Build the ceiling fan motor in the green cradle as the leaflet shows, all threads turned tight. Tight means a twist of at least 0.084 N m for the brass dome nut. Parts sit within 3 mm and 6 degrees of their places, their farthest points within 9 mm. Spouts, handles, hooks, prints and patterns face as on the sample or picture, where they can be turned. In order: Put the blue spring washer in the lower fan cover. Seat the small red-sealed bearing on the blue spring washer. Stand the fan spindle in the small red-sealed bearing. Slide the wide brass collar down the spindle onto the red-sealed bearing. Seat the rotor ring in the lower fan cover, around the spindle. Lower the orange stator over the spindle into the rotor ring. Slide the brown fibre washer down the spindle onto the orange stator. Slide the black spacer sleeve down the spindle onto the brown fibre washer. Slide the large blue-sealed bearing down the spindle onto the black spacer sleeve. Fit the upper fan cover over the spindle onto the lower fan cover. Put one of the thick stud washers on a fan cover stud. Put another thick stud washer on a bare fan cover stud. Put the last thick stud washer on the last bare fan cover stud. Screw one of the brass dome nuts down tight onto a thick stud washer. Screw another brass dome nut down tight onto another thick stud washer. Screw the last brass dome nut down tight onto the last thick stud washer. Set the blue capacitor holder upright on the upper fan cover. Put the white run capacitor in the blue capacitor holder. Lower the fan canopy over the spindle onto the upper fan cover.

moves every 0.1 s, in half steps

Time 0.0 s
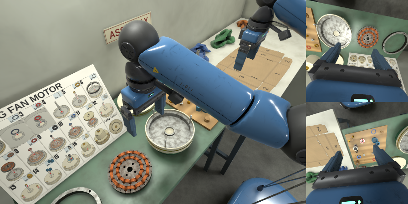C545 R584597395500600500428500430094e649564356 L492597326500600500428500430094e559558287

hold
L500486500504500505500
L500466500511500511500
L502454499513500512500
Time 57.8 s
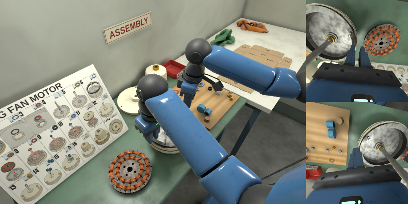C545 R530624369495600502459500409000e605580340 L493629333494599508425501434023e542582265

R560456546505500509500 L473504478522518518500
R560456552505500509500 L472508476522520518500
R557460549505500509500 L471508475522520518500
R545474541505500507500 L466510472523520515500
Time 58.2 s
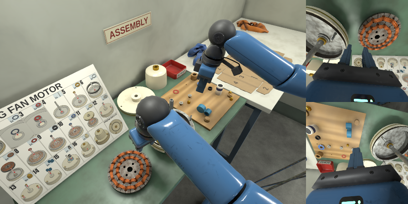C545 R543615380488599505459500409000e614582338 L487630328484595527415501447034e549582255

R533486530502500506500 L461512470523520515500
R516494515 L462512472525518514500
L467512476524520512500
L473510478524520512500
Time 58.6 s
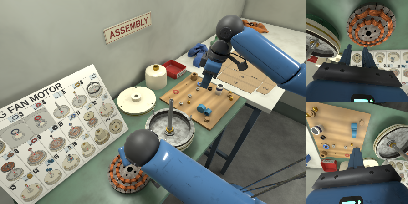C545 R546614383486599506459499409000e617582337 L479633322481586546408501460034e556582250

R498500501 L476510481526520512500
L479512484528518511500
L482514486525518510500
L488518490517514506500
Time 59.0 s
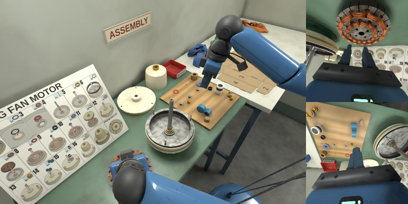C545 R546614383486599506459500409000e617582338 L475636319482574565404500473034e559581251

L492520495510508505500
L497514497
hold
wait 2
L500500500
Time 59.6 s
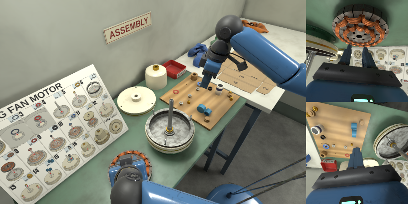C545 R546614383486599506459500409000e617582338 L474638318483572567403500475034e558582252

hold
hold
L500518500502500499500
L500536500
L500536500
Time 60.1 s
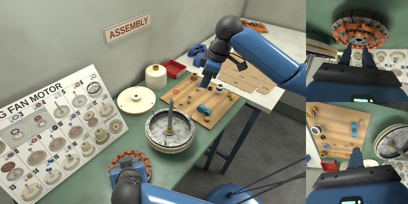C545 R546614383486599506459500409000e617582338 L474642318483572568403500476034e557582253

L500526500
L500512500
L500502500500500500536
hold
